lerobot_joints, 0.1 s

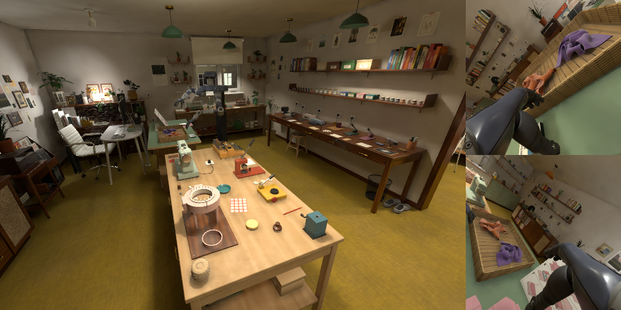R joints 78 101 -98 120 48 -24 54, 509 -221 308, 40 14 -91, 85 31 42, 96, tips 15 -12 123, 21 106 124, 4 106 125, -13 107 122, -28 104 102. L joints 54 53 -86 81 29 -45 21, 613 250 82, 18 11 -98, -96 22 -15, 86, tips 15 4 124, 21 -97 125, 4 -97 126, -13 -98 122, -28 -98 106. Torso joints 695. Base. Camera 1867 2576 787, -60 -69 -40, -75 66 -2
{"right_j1.pos": 78.4, "right_j2.pos": 100.9, "right_j3.pos": -98.2, "right_j4.pos": 119.6, "right_j5.pos": 48.4, "right_j6.pos": -24.2, "right_j7.pos": 54.2, "right_grip.pos": 100, "right_thumb_x.pos": 15.0, "right_thumb_y.pos": -12.0, "right_thumb_z.pos": 123.1, "right_index_x.pos": 21.1, "right_index_y.pos": 105.7, "right_index_z.pos": 124.2, "right_middle_x.pos": 4.0, "right_middle_y.pos": 106.3, "right_middle_z.pos": 125.3, "right_ring_x.pos": -12.5, "right_ring_y.pos": 106.7, "right_ring_z.pos": 121.6, "right_little_x.pos": -28.1, "right_little_y.pos": 104.4, "right_little_z.pos": 102.2, "left_j1.pos": 53.9, "left_j2.pos": 52.5, "left_j3.pos": -86.0, "left_j4.pos": 80.5, "left_j5.pos": 29.3, "left_j6.pos": -45.4, "left_j7.pos": 20.7, "left_grip.pos": 90, "left_thumb_x.pos": 15.4, "left_thumb_y.pos": 3.7, "left_thumb_z.pos": 124.3, "left_index_x.pos": 20.9, "left_index_y.pos": -97.5, "left_index_z.pos": 125.3, "left_middle_x.pos": 4.4, "left_middle_y.pos": -97.5, "left_middle_z.pos": 125.7, "left_ring_x.pos": -12.5, "left_ring_y.pos": -97.9, "left_ring_z.pos": 121.7, "left_little_x.pos": -28.1, "left_little_y.pos": -98.1, "left_little_z.pos": 105.7, "t1.pos": 694.9, "forward.pos": 0.0, "left.pos": 0.0, "turn_left.pos": 0.0}

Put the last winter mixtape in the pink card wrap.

{"right_j1.pos": 78.5, "right_j2.pos": 100.9, "right_j3.pos": -98.2, "right_j4.pos": 119.6, "right_j5.pos": 48.4, "right_j6.pos": -24.2, "right_j7.pos": 54.2, "right_grip.pos": 100, "right_thumb_x.pos": 14.9, "right_thumb_y.pos": -12.0, "right_thumb_z.pos": 123.1, "right_index_x.pos": 21.1, "right_index_y.pos": 105.6, "right_index_z.pos": 124.3, "right_middle_x.pos": 3.9, "right_middle_y.pos": 106.3, "right_middle_z.pos": 125.3, "right_ring_x.pos": -12.6, "right_ring_y.pos": 106.7, "right_ring_z.pos": 121.6, "right_little_x.pos": -28.2, "right_little_y.pos": 104.3, "right_little_z.pos": 102.2, "left_j1.pos": 52.3, "left_j2.pos": 59.5, "left_j3.pos": -85.6, "left_j4.pos": 71.3, "left_j5.pos": 39.1, "left_j6.pos": -44.5, "left_j7.pos": 10.0, "left_grip.pos": 90, "left_thumb_x.pos": 15.5, "left_thumb_y.pos": 4.5, "left_thumb_z.pos": 124.3, "left_index_x.pos": 20.9, "left_index_y.pos": -97.5, "left_index_z.pos": 125.3, "left_middle_x.pos": 4.4, "left_middle_y.pos": -97.6, "left_middle_z.pos": 125.7, "left_ring_x.pos": -12.5, "left_ring_y.pos": -98.2, "left_ring_z.pos": 121.5, "left_little_x.pos": -28.0, "left_little_y.pos": -98.2, "left_little_z.pos": 105.9, "t1.pos": 695.0, "forward.pos": 0.0, "left.pos": 0.1, "turn_left.pos": 0.0}
